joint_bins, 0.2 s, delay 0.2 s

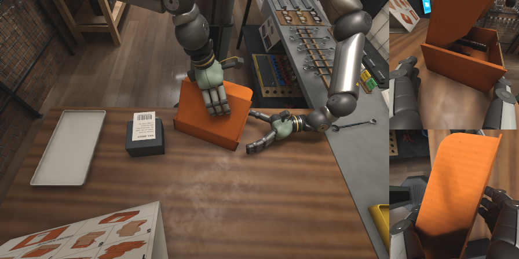R joints 88 32 -89 105 -68 3 164, 510 -15 159, 3 38 -92, 100 -1 3, 97, tips 0 -57 144, 23 61 145, 0 58 146, -23 55 146. L joints 48 40 -66 65 -52 46 107, 560 102 39, -1 -96 -28, -100 1 0, 126, tips 0 85 139, 23 -76 146, 0 -76 146, -23 -75 146. Torso joints 789. Base. Camera 904 -104 612, -52 2 -86, 0 100 2

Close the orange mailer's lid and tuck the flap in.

128 128 128 128 128 128 128 165 128 129 128 128 126 128 128 127 128 128 127 128 128 128 128 128 128 128 128 255 128 125 129 128 128 128 128 128 128 128 128 128 128 128 128 128
